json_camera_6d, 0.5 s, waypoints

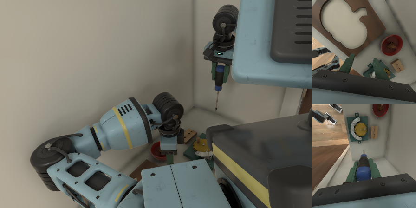R 227 -94 829, 9 76 64, -86 -27 44, 29. L 49 175 778, 8 79 61, 9 -62 78, 54. Base. Camera 695, -9 -82 -56
{"right": {"position": [0.227, -0.094, 0.829], "rotation": [-0.507, 0.588, -0.630, -0.858, -0.272, 0.436], "gripper": 0.029}, "left": {"position": [0.049, 0.175, 0.778], "rotation": [-0.993, 0.009, 0.117, 0.086, -0.619, 0.781], "gripper": 0.054}, "base": [0.000, 0.000, 0.000]}

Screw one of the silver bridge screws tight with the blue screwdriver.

{"right": {"position": [0.214, -0.016, 0.849], "rotation": [-0.275, 0.566, -0.777, -0.956, -0.079, 0.281], "gripper": 0.000}, "left": {"position": [-0.007, 0.191, 0.754], "rotation": [-0.958, -0.114, 0.262, 0.274, -0.628, 0.729], "gripper": 0.054}, "base": [0.000, 0.000, 0.000]}
